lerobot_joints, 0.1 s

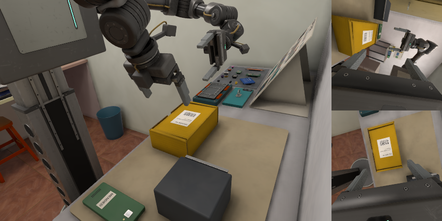R joints 106 10 -113 105 -41 7 -81, 481 38 189, 1 42 -91, 100 -2 1, 110. L joints 66 64 -79 94 -38 55 -46, 486 260 210, -8 -96 -26, -1 -26 97, 110. Torso joints 753. Base. Camera 759 -339 404, -53 70 -48, 83 55 -11
{"right_j1.pos": 106.4, "right_j2.pos": 10.2, "right_j3.pos": -113.4, "right_j4.pos": 105.4, "right_j5.pos": -41.1, "right_j6.pos": 6.9, "right_j7.pos": -81.1, "right_grip.pos": 100, "left_j1.pos": 66.2, "left_j2.pos": 63.6, "left_j3.pos": -79.0, "left_j4.pos": 94.2, "left_j5.pos": -37.7, "left_j6.pos": 54.9, "left_j7.pos": -46.1, "left_grip.pos": 100, "t1.pos": 753.0, "forward.pos": 0.0, "left.pos": 0.0, "turn_left.pos": 0.0}

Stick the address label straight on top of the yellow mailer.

{"right_j1.pos": 106.6, "right_j2.pos": 10.4, "right_j3.pos": -113.3, "right_j4.pos": 105.6, "right_j5.pos": -41.2, "right_j6.pos": 7.1, "right_j7.pos": -81.1, "right_grip.pos": 100, "left_j1.pos": 66.3, "left_j2.pos": 63.6, "left_j3.pos": -79.0, "left_j4.pos": 94.3, "left_j5.pos": -37.8, "left_j6.pos": 54.9, "left_j7.pos": -46.1, "left_grip.pos": 100, "t1.pos": 753.0, "forward.pos": 0.0, "left.pos": 0.0, "turn_left.pos": 0.0}
